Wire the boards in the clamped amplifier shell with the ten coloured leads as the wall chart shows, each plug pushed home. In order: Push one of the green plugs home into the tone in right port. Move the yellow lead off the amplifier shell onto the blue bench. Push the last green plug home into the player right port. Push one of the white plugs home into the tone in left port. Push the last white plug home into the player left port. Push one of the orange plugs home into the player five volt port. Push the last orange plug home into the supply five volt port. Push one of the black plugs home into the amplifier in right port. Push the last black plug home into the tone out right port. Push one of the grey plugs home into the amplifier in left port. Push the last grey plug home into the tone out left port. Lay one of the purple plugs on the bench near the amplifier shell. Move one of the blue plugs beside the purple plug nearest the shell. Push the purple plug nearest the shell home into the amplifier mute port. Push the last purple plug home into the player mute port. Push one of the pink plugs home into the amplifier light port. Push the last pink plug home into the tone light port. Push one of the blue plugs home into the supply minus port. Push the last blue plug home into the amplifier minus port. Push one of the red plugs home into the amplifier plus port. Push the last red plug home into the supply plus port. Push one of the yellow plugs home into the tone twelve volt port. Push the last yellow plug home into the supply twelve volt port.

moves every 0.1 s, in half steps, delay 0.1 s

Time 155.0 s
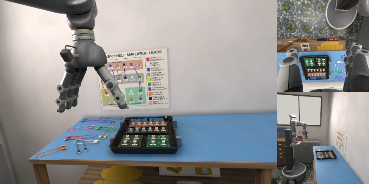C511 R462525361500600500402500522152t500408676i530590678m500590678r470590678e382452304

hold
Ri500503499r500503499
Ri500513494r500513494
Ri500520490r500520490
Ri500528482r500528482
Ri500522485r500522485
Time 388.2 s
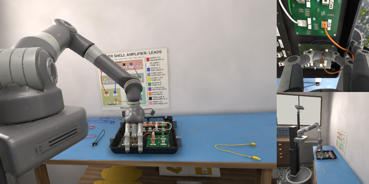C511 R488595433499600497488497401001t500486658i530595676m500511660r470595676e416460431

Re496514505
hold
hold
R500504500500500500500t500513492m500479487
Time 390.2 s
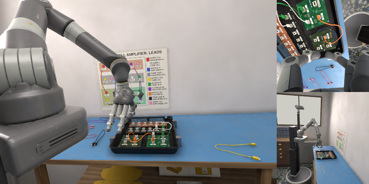C511 R478569437505599509448511415013t500481658i530622660m500517661r470624658e399439412

R434506524491556501500i500505496e426538489
R433516523489556500500e438542495
R435522522487554502500e453538501
R437524522486554504500
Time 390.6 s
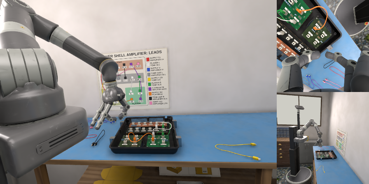C511 R463570441507600499417506444013t500481658i530624658m500517661r470625657e384445409

R437526522484552503500
R437528522480550503500
R437532522472548507500
R440536526465546509500
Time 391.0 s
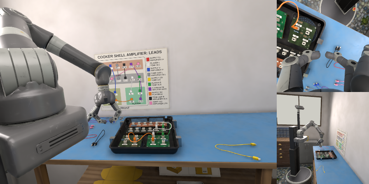C511 R448576446503599484402500481013t500481658i530625657m500517661r470625657e378453411

R445542525457540513500
R447548524454534516500
R457550519456526516500
R468546514463518515500
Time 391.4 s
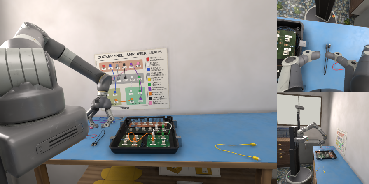C511 R435585451487589456401492514013t500481658i530625657m500517661r470625657e388465424

R477538511473512512500
R485528507482508509500
R492516504492504506500
R497508501
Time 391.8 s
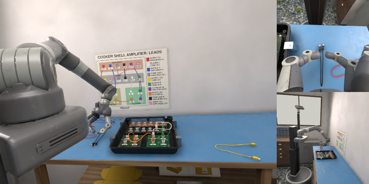C511 R429593453476575439404489525013t500481658i530625657m500517661r470625657e401478433

hold
hold
hold
R501506503499502502500
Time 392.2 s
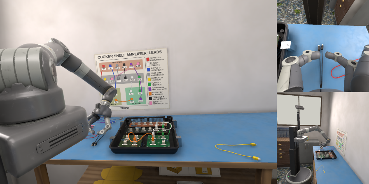C511 R428594453475575438404489526013t500481658i530625657m500517661r470625657e402479434

R499514508499504502500
R500524513500506500500
R499530515500506500500
R497530509500506500500
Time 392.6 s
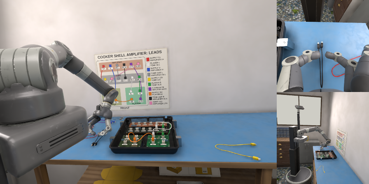C511 R428598455472574439405488529013t500481658i530625657m500517661r470625657e404482435

R495528507
R491520501
R484512498
R477506498
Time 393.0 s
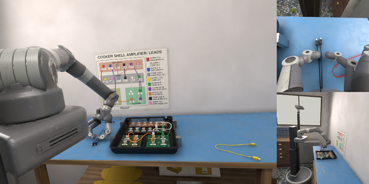C511 R426603456471574439406488531013t500481658i530625657m500517661r470625657e406486436

R475504498
R475504498
R475504498
R478502496
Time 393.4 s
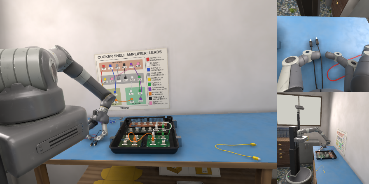C511 R421604456471574440406488531013t500481658i530625657m500517661r470625657e403486435

R482500498
R488494498
R496488499
R504476499
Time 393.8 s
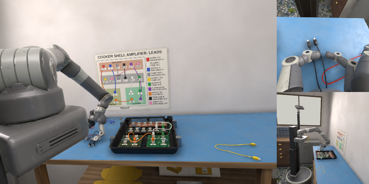C511 R417604455471574440406488531013t500481658i530625657m500517661r470625657e401485435

R510470497500498500500
R518474496500494500500
R529480495500490500500
R538490494500486500500
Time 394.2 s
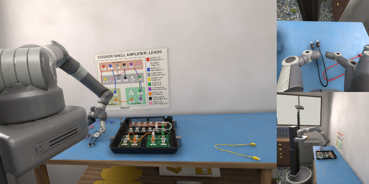C511 R420598455473575439405488528013t500481658i530625657m500517661r470625657e400481434

R541496493500486500500
R532498494500490500500
R520498497500492500500
R511500500
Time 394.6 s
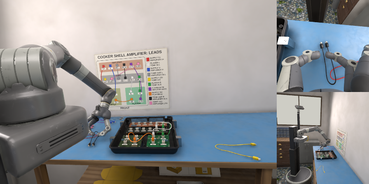C511 R428597453478575437403488519013t500481658i530625657m500517661r470625657e401481434

hold
hold
hold
hold
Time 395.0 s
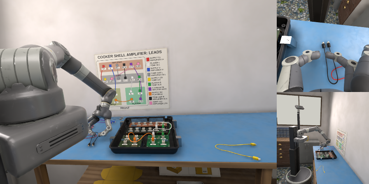C511 R429597453479575437402488518013t500481658i530625657m500517661r470625657e402482434

hold
R498502495498500499500
R496506488498502499500
R492512480497502501500
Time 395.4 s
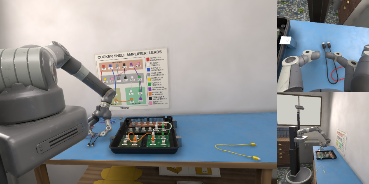C511 R429597453479574436402488518013t500481658i530625657m500517661r470625657e401482434

R490516473497502501500
R490518473496504501500
R491518478
R495516483
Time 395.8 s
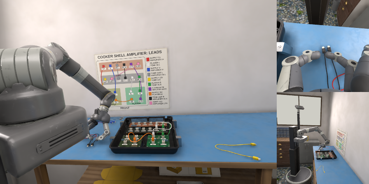C511 R427601448477573435403488521013t500481658i530625657m500517661r470625657e400483434

R497512490
R499508496
R501506498
hold
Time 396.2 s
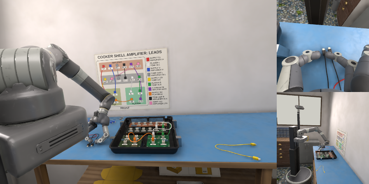C511 R426604445477572435403488521013t500481658i530625657m500517660r470625657e399485434

Rt500504500m500495500
Rt500505500
Rt500505500m500495500
Rt500504500m500495500
Rt500504500m500495500
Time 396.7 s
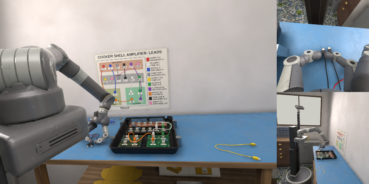C511 R426604445477572435403488521006t500484658i530625657m500514660r470625657e399485434

Rt500504500m500495500
Rt500504499m500495500
Rt500500499m500499500
Rt500502498i500498502m500496498r500497502
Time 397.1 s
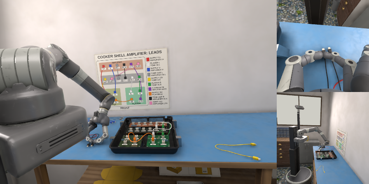C511 R426604445477572435403488521000t500488658i530625657m500509660r470625657e399485434

Ri500495504m500498499r500494505
R501498498t500502499i500494505r500493506
R500488500i500495504r500493506
R500480500i500493505r500492506
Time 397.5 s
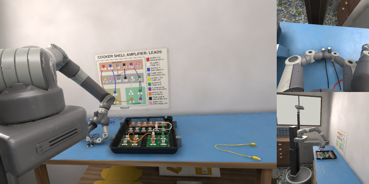C511 R426603445477572435403488521000t500488657i530620661m500508659r470620661e399484434

R500476500i500493505r500495503
R500474500i500494505r500497502
R500478500i500496503r500498501
R500484500i500497502
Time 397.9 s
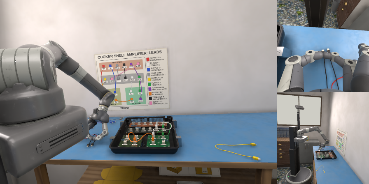C511 R426598445477573435403488521000t500488658i530614666m500508659r470613666e399480433

Ri500500499r500498501
Ri500499500r500499501
R501500498
hold
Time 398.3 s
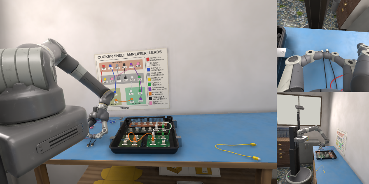C511 R426596445477572435403488521000t500488658i530611667m500508659r470611667e398479433

R502500501
R499500508500498500500t500499500i500504498m500501500r500503498
R499500515502494501500t500496500i500509493m500505500r500510493
R500502523503488499500t500493500i500512491m500508501r500513490
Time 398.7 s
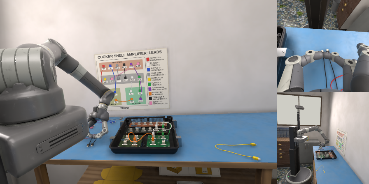C511 R426596446477572435403488521000t500488658i530611667m500509659r470611668e399479433

R500502530504484499500i500510492r500511491
R500502525504488499500
R498502516503492499500
Ri500501499
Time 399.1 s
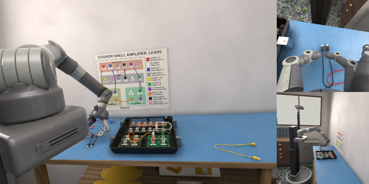C511 R426597452484574435401488511011t500482658i530623658m500516660r470622659e398481433

R501500503500498500500i500501499
R502500501
hold
hold
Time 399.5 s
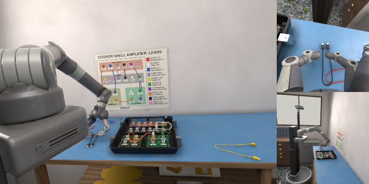C511 R426597453485574435401488509012t500481657i530625657m500516660r470623659e398482433

hold
R500502494497508501500
R498504487495516502500
R498508482495520502500
R497512478493524502500
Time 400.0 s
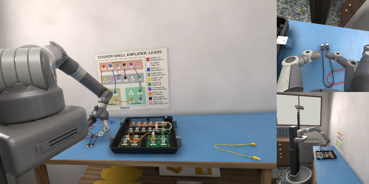C511 R426597452482573434402488513012t500481658i530625657m500516660r470623659e399482433

R497516478493522502500
R498518482495516502500
R498518487
R499518491499502502500
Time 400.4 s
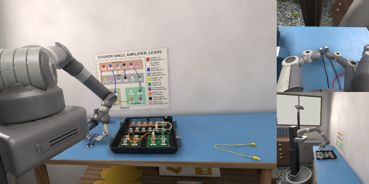C511 R425601447470570435406488530012t500481658i530625657m500517660r470623659e404483435

R499516496
R501514498
R501508498
R499504497
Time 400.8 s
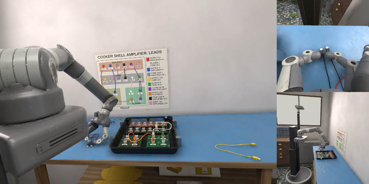C511 R424604446469569435406487531012t500481658i530625657m500517660r470623659e405486436

hold
Rr500502498
Rr500502497
Rt500499501
Rr500503497
Rr500504496
Rt500504501m500496500r500504496
Rm500495500r500503497
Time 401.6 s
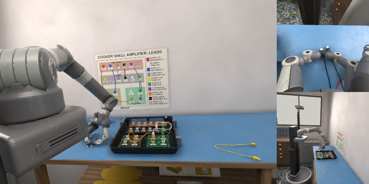C511 R424605445469569435406487531012t500481657i530625657m500516660r470622659e404486436

Rt500505501m500495500r500502498
Rt500501500m500499500
Rt500501499i500499501m500496498
Rt500503497i500493506m500493495r500498501
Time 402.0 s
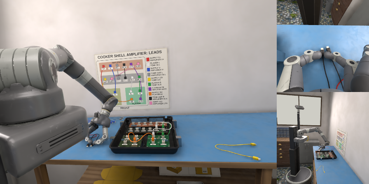C511 R424605445469569435406487531006t500484659i530625657m500514661r470622659e404486436

Rt500505496m500490494r500494505
Ri500492506r500491507
Rt500506497i500492506m500491496r500491507
R503498499i500492506r500491507
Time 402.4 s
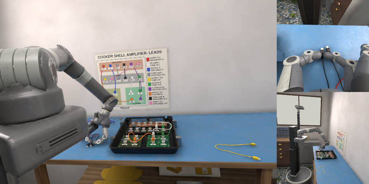C511 R424605446468569435406486531005t500484658i530618662m500512659r470619662e405486436

R503494497i500492505r500492506
R501482496i500492505r500493505
R501470498t500506496i500492505
R500470500t500505497i500492505m500493497
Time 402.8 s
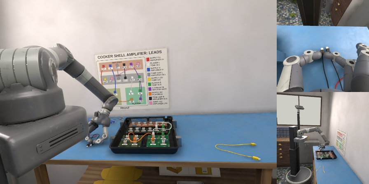C511 R424603445468569435406486531005t500484658i530608669m500512660r470611668e404484435

R500476500t500503498i500492505m500496498r500498501
R500488500i500495503m500497499r500499500
Ri500499500r500500499
R500500500i500501499r500499500
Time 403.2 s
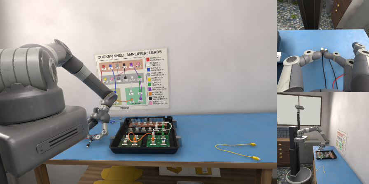C511 R425598445469569435406487531005t500484658i530600675m500512660r470607671e404480434

Ri500502498m500496498r500497502
R500498500t500504498i500502499m500495497r500495503
R498484499503500499500t500505497i500499500m500493496r500494503
R494466498504500499500i500497502
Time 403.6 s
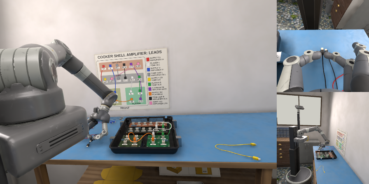C511 R425597445469569435406487531005t500484658i530601673m500512660r470605672e404480434

R491442497509500499500i500495502m500492496r500495502
R489420496513500498500i500496502r500495502
R487394495516500497500i500497501r500495502
R487376495518500498500t500506497e468388434
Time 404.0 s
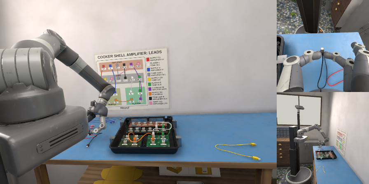C511 R423585445469574440406486531005t500484658i530597675m500512660r470598674e399467429

R489366496518498498500t500507496i500499501m500490495
R494364498518498498500t500508496m500488494
R504364501518500498500t500509495m500486492
R514366507518500496500t500510494i500499500m500485491
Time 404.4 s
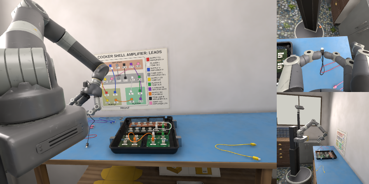C511 R420557445471583452405483528005t500484658i530596676m500512660r470595676e394441412

R527370514518498496500t500511493m500483490
R538374520518498498500e530436432
R552386527518498498500t500512493e532454450
R564400535518500498500e536468470
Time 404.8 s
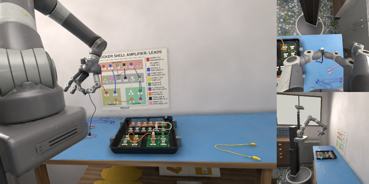C511 R425528448473590466405481525004t500484658i530594676m500512660r470595676e400422394

R578424544518500498500e535486496
R591448553520500498500
R604472560520498498500
R615488564520498497500
